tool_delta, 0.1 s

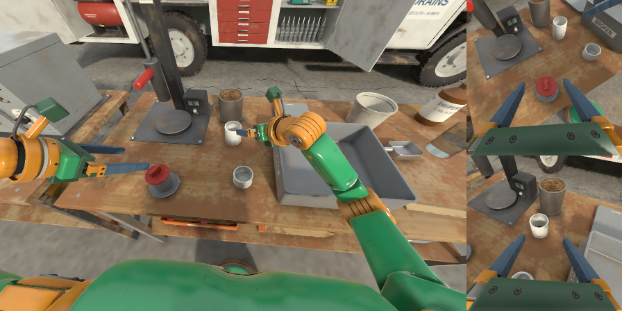R 61 342 371, -31 64 71, 94 7 34, 80. L -249 303 227, 32 76 57, 86 2 -51, 80. Camera 491, 0 79 61, 100 0 0

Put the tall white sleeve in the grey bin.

R512487543495498496500 L499499471499500499500
